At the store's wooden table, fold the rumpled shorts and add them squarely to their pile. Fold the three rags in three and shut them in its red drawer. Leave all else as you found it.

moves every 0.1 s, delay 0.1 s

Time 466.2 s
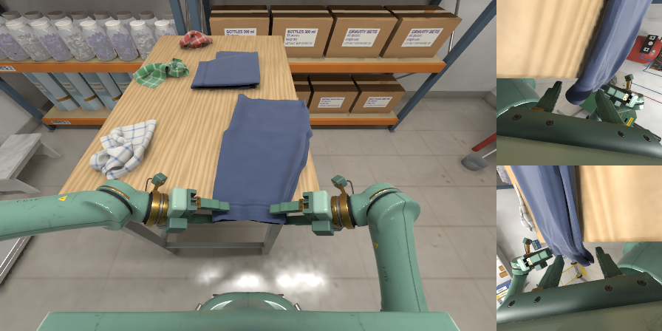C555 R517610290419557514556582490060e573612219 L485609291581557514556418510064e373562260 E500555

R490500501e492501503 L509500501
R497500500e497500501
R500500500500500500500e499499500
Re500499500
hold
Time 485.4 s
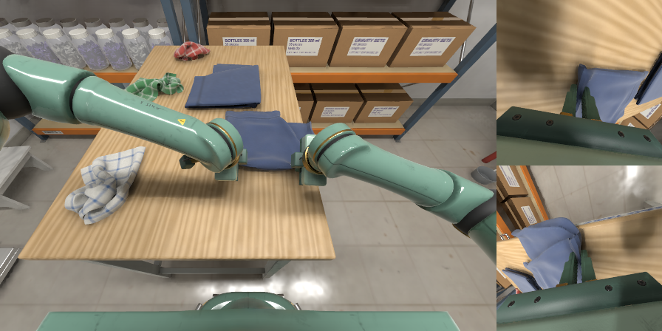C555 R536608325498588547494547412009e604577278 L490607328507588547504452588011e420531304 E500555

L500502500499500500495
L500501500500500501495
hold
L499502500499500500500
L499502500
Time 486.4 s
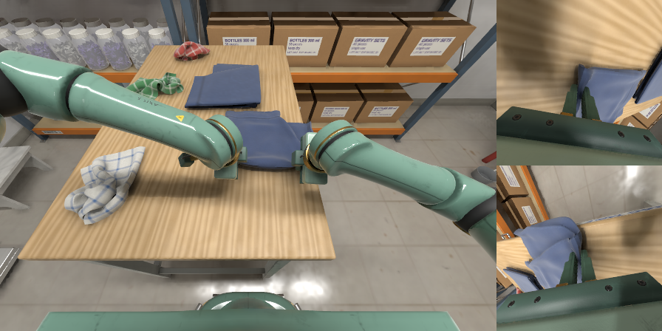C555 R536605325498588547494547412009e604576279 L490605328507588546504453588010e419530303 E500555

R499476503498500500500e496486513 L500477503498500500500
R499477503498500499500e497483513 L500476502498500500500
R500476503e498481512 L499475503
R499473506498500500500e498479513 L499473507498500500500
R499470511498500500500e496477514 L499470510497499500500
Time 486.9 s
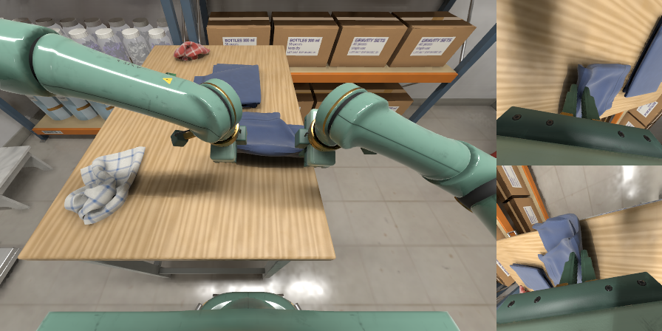C555 R536592327499590544495544410009e603568286 L490592330506590543504456590010e418521302 E500555

R499469513498500500500 L499468511
R499468512498500500500 L499468511498500501500
R499468512498499500500 L500468511498500501500
R499468512498499500500 L499468511498499500500
R500469512498499500500 L499469511498499500500
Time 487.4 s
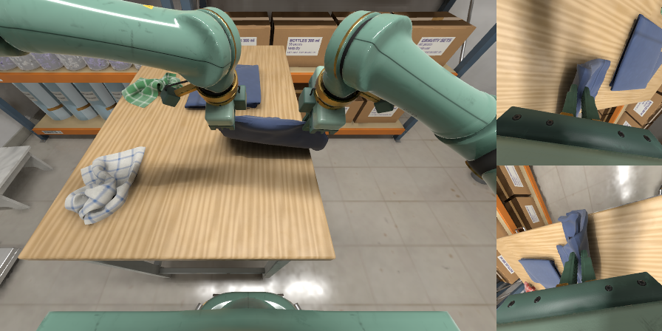C555 R535573335498592539495539408009e600551294 L489573337505592539503461592010e417510299 E500555

R499467512498499500500e493477509 L499468511498499500500
R498464511e491474509 L498464510498499500500
R496461510499499500500e490470508 L496460509
R496458510e489468507 L496458508499499500500
R496458510500499500500 L496458508
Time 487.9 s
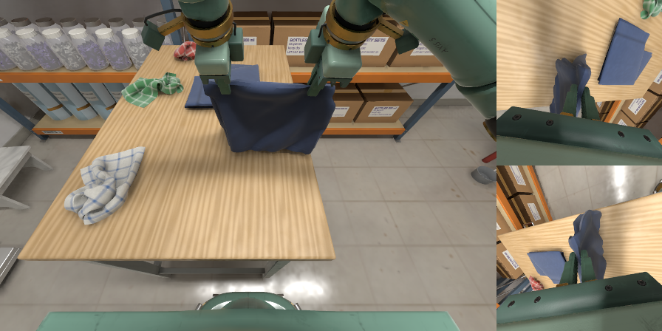C555 R534553342498593536497536407008e595535299 L488553343504593536502464593010e419502295 E500555

R496459510499499500500e490462502 L496459508499499500500
R496459510499499500500 L495459508
R496458510500499500500 L495458508500499501500
R496461509500499500500e488465497 L496461508500498501500
R497476505 L498476505
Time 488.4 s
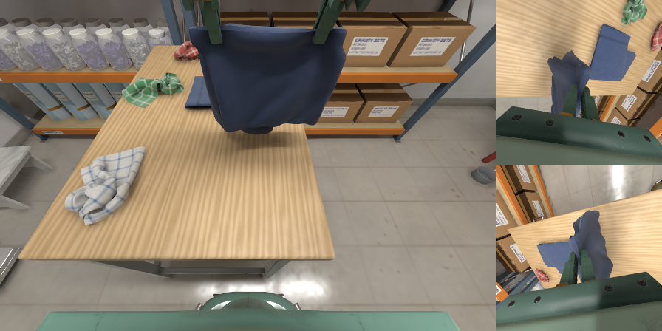C555 R532533347497594534499534406008e590520299 L486533347503594535500465594010e422495292 E500555

L499492501500500500500
R500499500
hold
hold
hold
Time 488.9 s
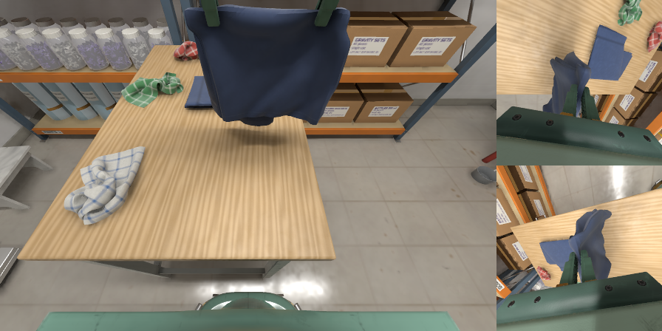C555 R531529348497594534499534406008e588513298 L485529348503594534500466594010e424492291 E500555

L500499499
hold
hold
hold
hold
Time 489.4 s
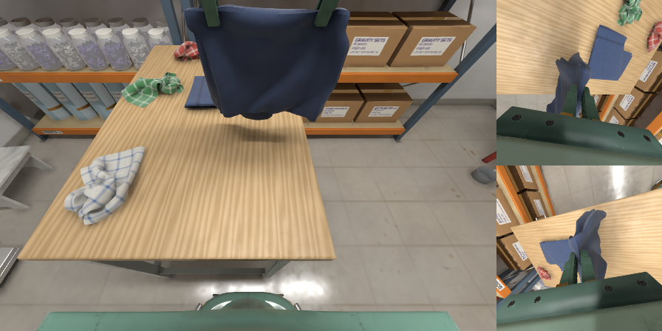C555 R531529348497594534499534406008e588514298 L485529348503594534500466594010e424492291 E500555

hold
hold
hold
hold
hold
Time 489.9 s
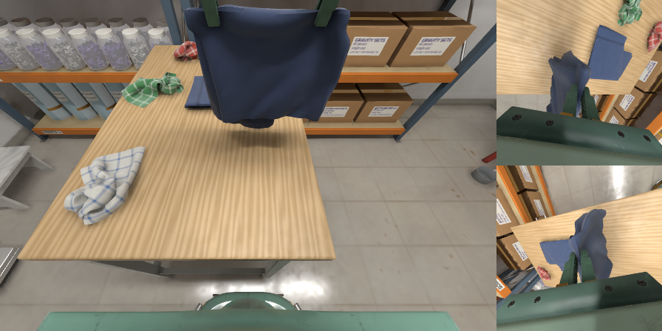C555 R531529348497594534499534406008e588514298 L485529348503594534500466594010e424492291 E500555

hold
hold
hold
hold
hold
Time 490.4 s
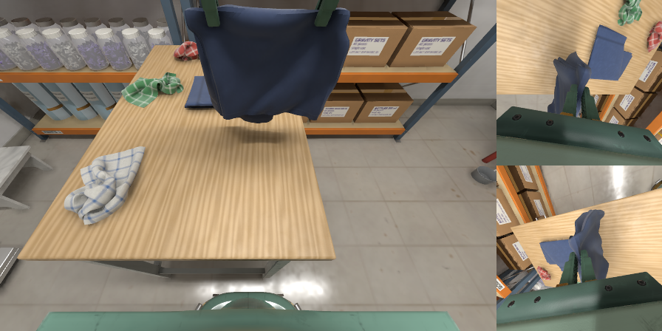C555 R531529348497594534499534406008e588514298 L485529348503594534500466594010e424492291 E500555

hold
hold
hold
hold
hold
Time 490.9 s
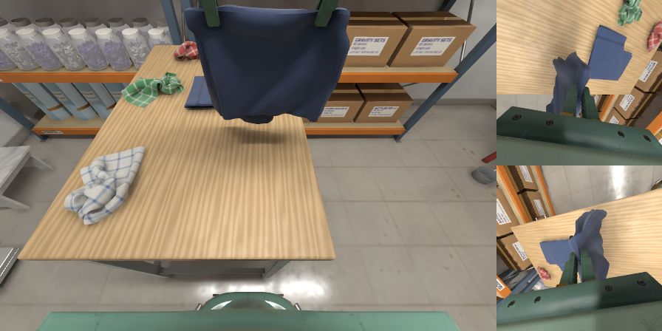C555 R531529348497594534499534406008e588514298 L485529348503594534500466594010e424492291 E500555

hold
hold
hold
hold
hold
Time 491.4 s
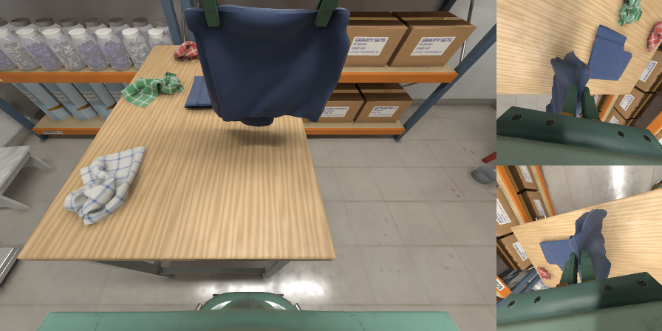C555 R531529348497594534499534406008e588514298 L485529348503594534500466594010e424492291 E500555

hold
hold
hold
B499496501
B496488502
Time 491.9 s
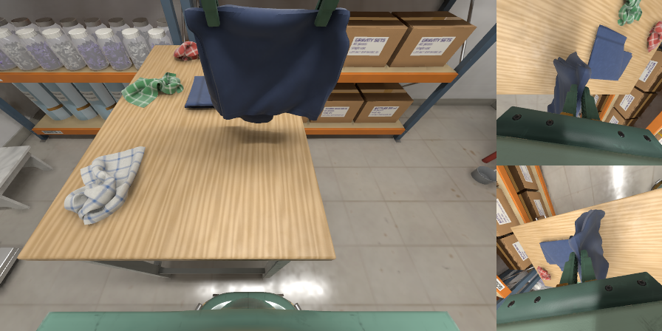C555 R531529348497594534499534406008e588514298 L485529348503594534500466594010e424492291 E500555

B493480504
R503498497500500500500 B490472506
B488464508
R501499499 B486459509
B484455510
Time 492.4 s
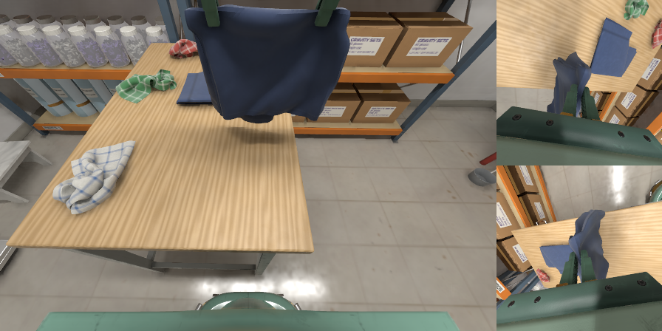C555 R531529348497594534499534406008e586513299 L485529348503594534500466594010e422492293 E500555

B483452510
B483451510
B484452510
B485455509
B486459508
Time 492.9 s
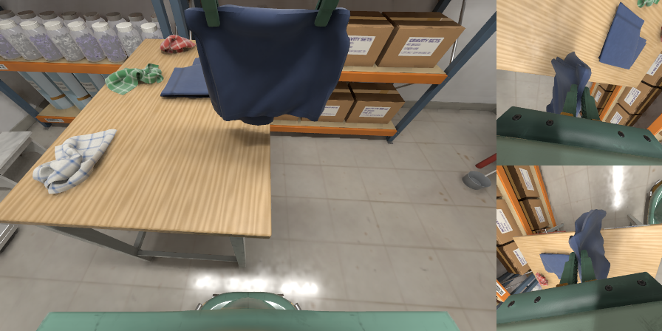C555 R531529348497594534499534406008e585513299 L485529348503594534500466594010e421492293 E500555

B488465507
B490473506
B493481504
B496489502
B499495502
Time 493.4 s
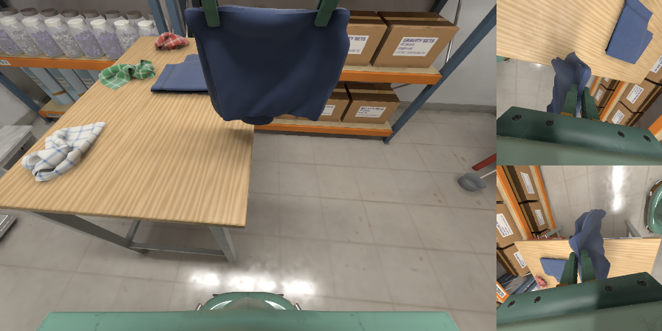C555 R531529348497594534499534406008e587513298 L485529348503594534500466594010e423492292 E500555

B500496507
B500493514
B501488520
B501483527
B500479535
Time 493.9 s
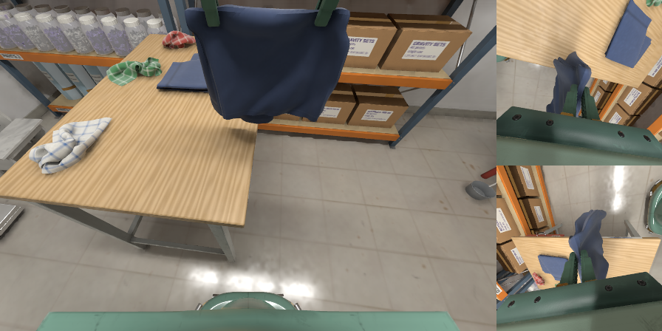C555 R531529348497594534499534406008e588513298 L485529348503594534500466594010e424492291 E500555

B501475541
B501472547
B501468553
B502464558
B502461564
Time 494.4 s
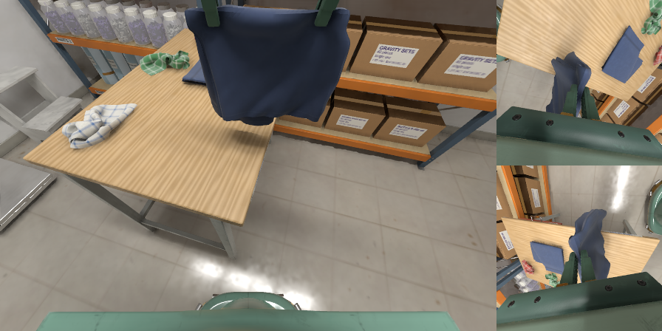C555 R531529348497594534499534406008e588513298 L485529348503594534500466594010e424492292 E500555

B503459568
B503456572
B503454575
B503453577
B503451580
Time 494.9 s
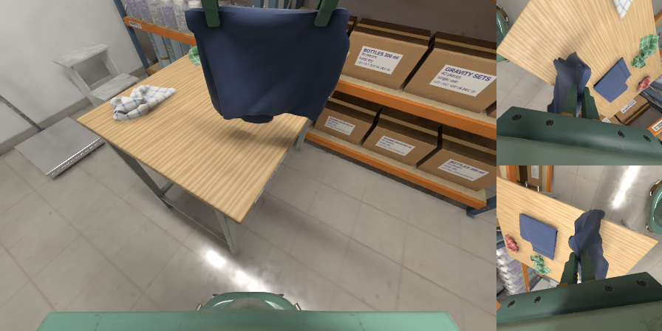C555 R531529348497594534499534406008e587513298 L485529348503594534500466594010e424492292 E500555

B503450582
B504450583
B504449583
B503450582
B503451581
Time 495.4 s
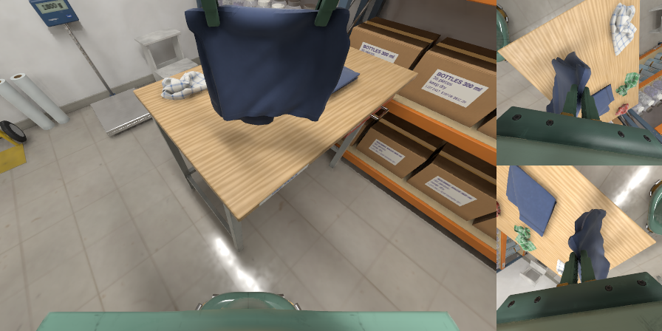C555 R531529348497594534499534406008e588513295 L485529348503594534500466594010e424492294 E500555

B504451580
B504452578
B503454575
B502457571
B502459567
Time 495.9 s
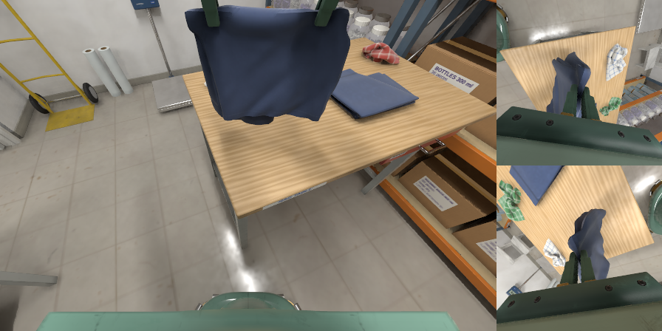C555 R531529348497594534499534406007e588513296 L485529348503594534500466594010e424492293 E500555

B502461563
B502465558
B502468552
B501471546
B501475540
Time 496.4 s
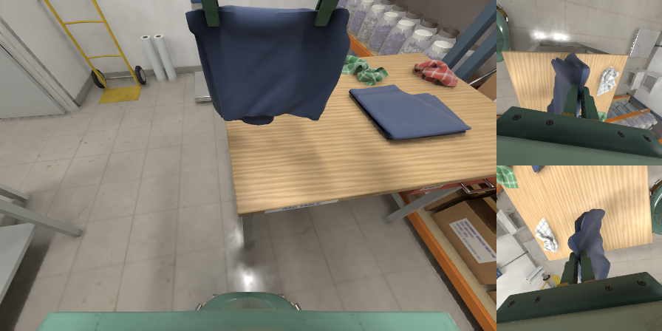C555 R531529348497594534499534406007e588513297 L485529348503594534500466594009e424492293 E500555

B501479534
B500484528
B500488520
B500492513
hold
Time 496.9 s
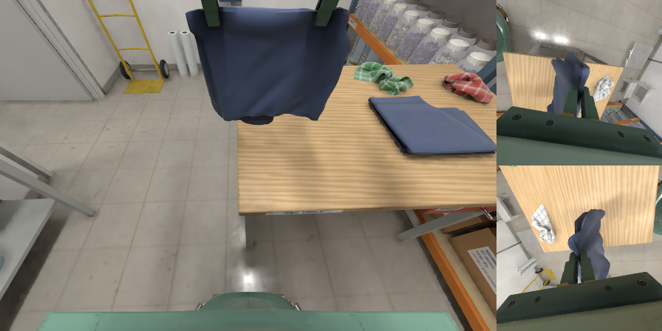C555 R531529348497594534499534406007e588513298 L485529348503594534500466594009e424492292 E500555

B500497501
B500492500
B501486500
B501480501
B501473501
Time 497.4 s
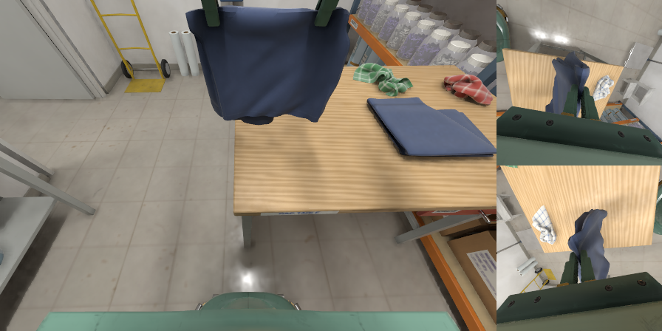C555 R531529348497594534499534406007e587513298 L485529348503594534500466594009e423492291 E500555

B501467501
B501462502
B501456502
B502451502
B502447502
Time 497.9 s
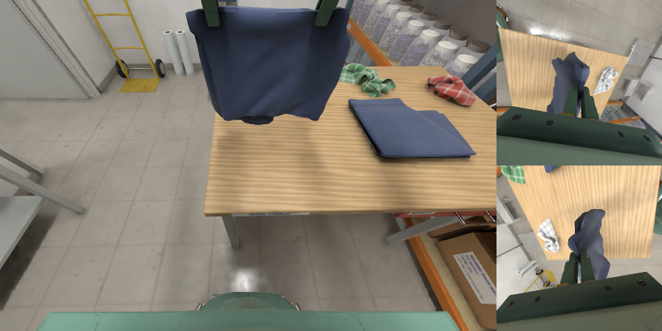C555 R531529348497594534499534406007e585513298 L485529348503594534500466594009e421492291 E500555

B502443502
B502440502
B502437502
B503436502
B503434503
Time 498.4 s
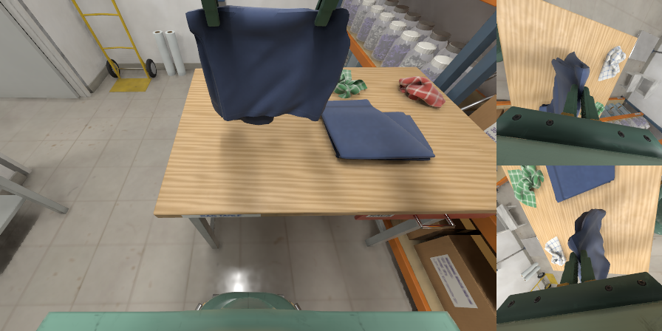C555 R531529348497594534499534406007e588513298 L485529348503594534500466594009e424492292 E500555

B502433503
B502433503
B503434502
B503435502
B502437503
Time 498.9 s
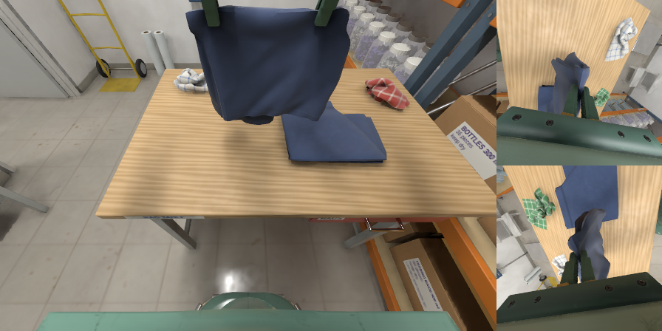C555 R531529348497594534499534406007e588513298 L485529348503594534500466594009e424492291 E500555

B502440502
B502443502
B502446502
B502450502
B502455502
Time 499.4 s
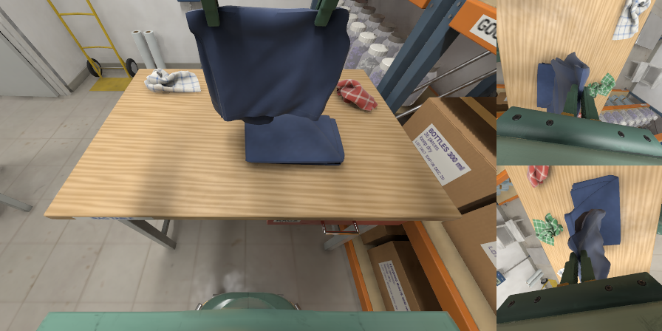C555 R531529348497594534499534406007e585513298 L485529348503594534500466594009e421492291 E500555

B501460502
B501466501
B501472501
B501478501
B501484501
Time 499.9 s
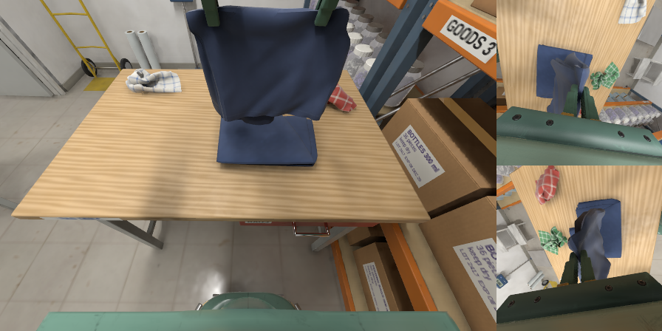C555 R531529348497594534499534406007e586513298 L485529348503594534500466594009e422492291 E500555

B500491500
hold
hold
hold
hold
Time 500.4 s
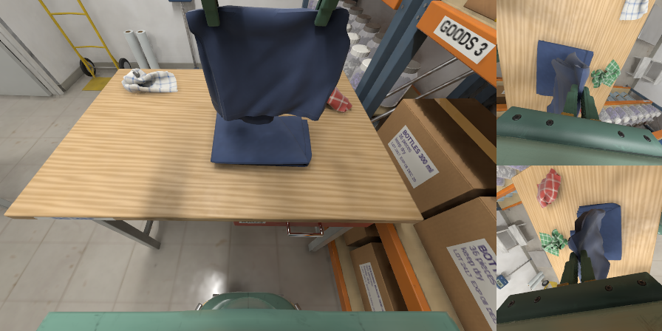C555 R531529348497594534499534406007e588513298 L485529348503594534500466594009e424492291 E500555

hold
hold
hold
hold
hold
L500499499
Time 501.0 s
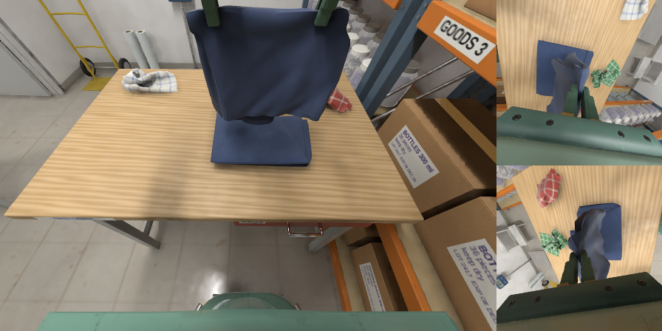C555 R531529348497594534499534406007e588513298 L485529348503594534500466594009e424492291 E500555

hold
hold
hold
hold
R500500514503499500500 L500500513503500500500
R500501529505499500500 L500500528505499499500
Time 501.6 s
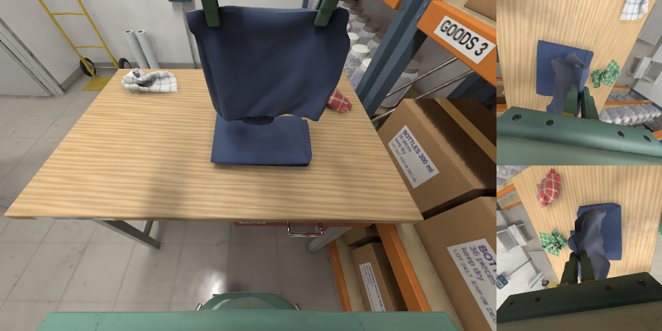C555 R531529351497593536499536407007e587515299 L485529351503593536500464593009e424493293 E500555

R500502536506499500500 L500502534506499499500
R501501536507499500500 L499502535507499500500
R501500534507499500500 L500500533507499499500
R501501534508499500500 L500500532507499499500
R500505533507500501500 L499505531506500500500
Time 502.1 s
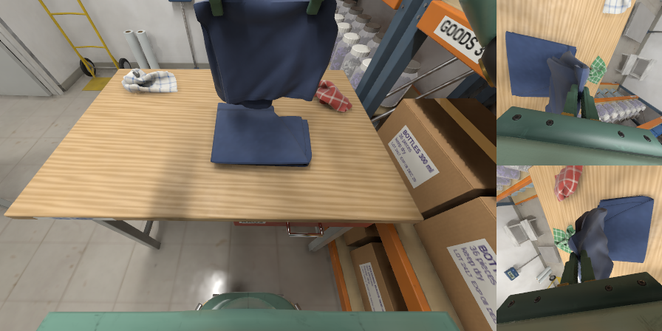C555 R532530368496590544500544410007e579520303 L486530367504589545498455589009e430498296 E500555

R500508530507500501500 L499509530506500500500
R500509529507500500500 L500509529507500499500
R500509529507500500500 L500509529507500499500
R500509529507500500500 L499509529506500499500
R500509526506500500500 L499510526506499500500
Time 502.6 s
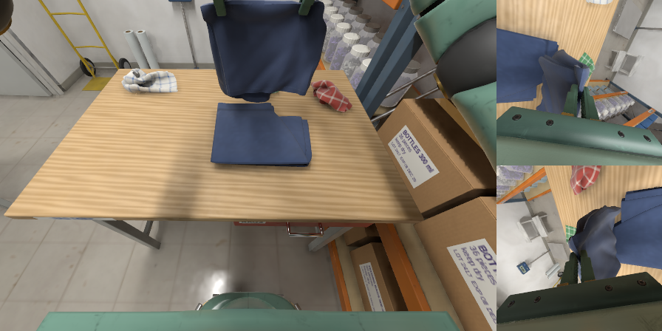C555 R531536387495584554500554416007e570526305 L485536386505584554498446584009e439508301 E500555

R500510514504500500500 L500511515
R500511502 L500511502502500500500e496503502
R500512496502500500500 L500511496e488501499
R500512494 L499511494
R501513489 L500513489
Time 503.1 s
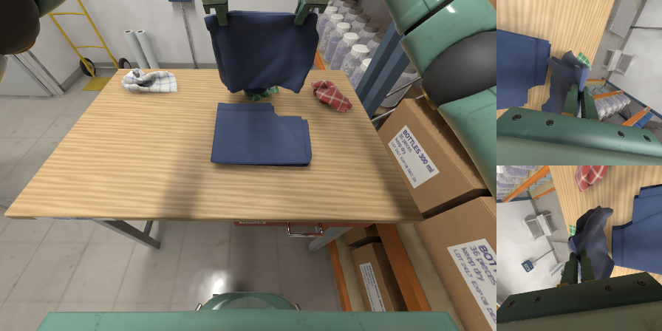C555 R531542389495582557500557418007e570530306 L485542389504582557497443582009e439510302 E500555

R501513484 L500513483
R501512480 L500513480
R500513479499500500500 L500513480499500500500
R500514480 L500513480
R501514481 L500513481
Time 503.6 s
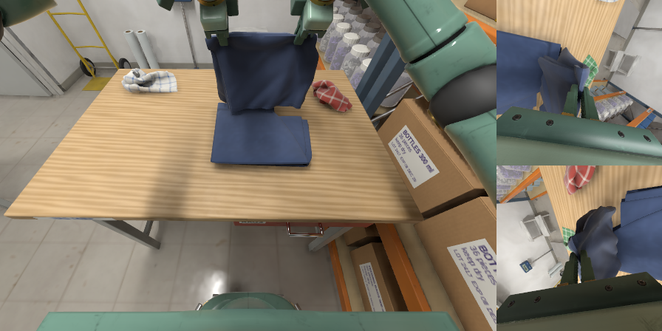C555 R531550380495582557500557418007e579539304 L485550380504582557497443582009e429510301 E500555

R500514480499500500500 L500513480
R500512481 L500512481499500500500
R500507488 L500507488
hold
hold
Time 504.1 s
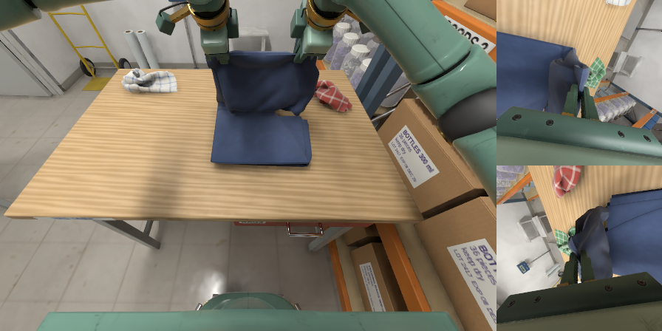C555 R531556372495582557500557418007e585544302 L486556372504583556497444583009e423511300 E500555

hold
L500499499
hold
hold
L501499499
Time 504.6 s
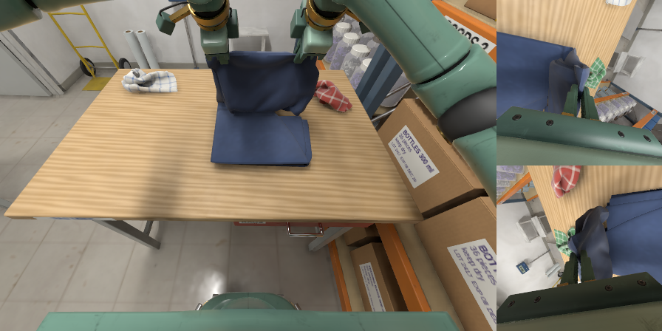C555 R531556372495583556500556417007e585544302 L485556372504583556497444583009e423511300 E500555

R500498499
hold
hold
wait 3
R501506490 L500506490501500500500
R501513481501500500500e511514494 L500513481e490497497
